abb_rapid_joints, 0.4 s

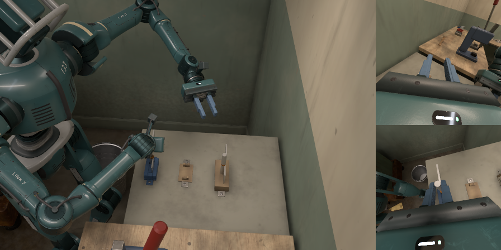R joints 69 13 -83 94 -82 57 -42, 349 148 144, -29 65 -71, 91 40 0, 15. L joints 102 82 -118 115 -165 -11 68, 512 256 266, 71 -67 -20, -68 -73 3, 30. Torso joints 463. Base. Camera 867 -610 1170, -31 62 -72, 89 46 2
T_ROB_R: MoveAbsJ [69.1,12.9,-83.2,94.5,-82.0,57.1,-41.8], vmax, fine, tool0;
T_ROB_R: g_MoveTo 15.5;
T_ROB_L: MoveAbsJ [101.7,82.3,-118.2,114.5,-165.0,-11.2,68.4], vmax, fine, tool0;
T_ROB_L: g_MoveTo 30.2;
Set_torso [462.5];
Set_base [0.0,0.0,0.0];

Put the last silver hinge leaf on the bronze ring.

T_ROB_R: MoveAbsJ [67.1,12.7,-84.3,93.0,-82.9,55.9,-43.9], vmax, fine, tool0;
T_ROB_R: g_MoveTo 0.0;
Set_base [0.2,0.0,0.0];
